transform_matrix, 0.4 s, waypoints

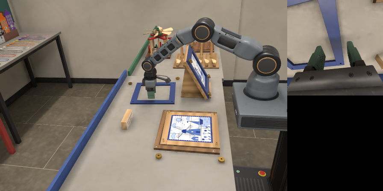R 619 -83 63, 0 -1 -100, -7 100 -1, 55. Base. Camera 344 1138 775, 22 -84 -50, -97 -21 -9
matrix: -0.997 -0.072 0.002 0.619 -0.072 0.997 -0.009 -0.083 -0.001 -0.009 -1.000 0.063; gripper: 0.055
base: 0.000 0.000 0.000

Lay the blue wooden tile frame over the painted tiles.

matrix: -0.997 -0.071 0.002 0.619 -0.072 0.997 -0.009 -0.082 -0.001 -0.010 -1.000 0.013
